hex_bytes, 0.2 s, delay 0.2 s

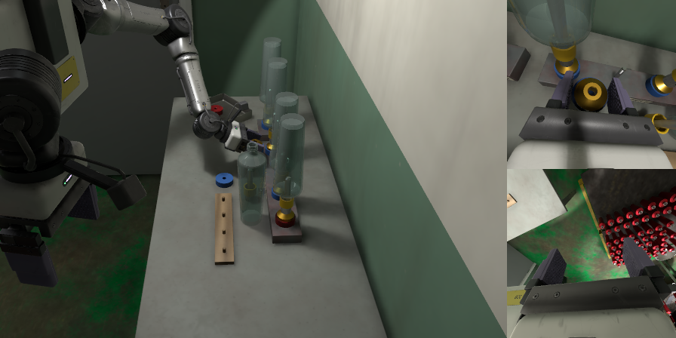R -208 375 382, 0 100 0, -15 0 -99, 94. L 24 817 1267, 89 44 10, 11 0 -99, 55. Base. Camera 915, 1 59 81, 100 -2 0

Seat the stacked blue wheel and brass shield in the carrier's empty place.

8008008008008008000008B48ED8EE7E3800811861800800800
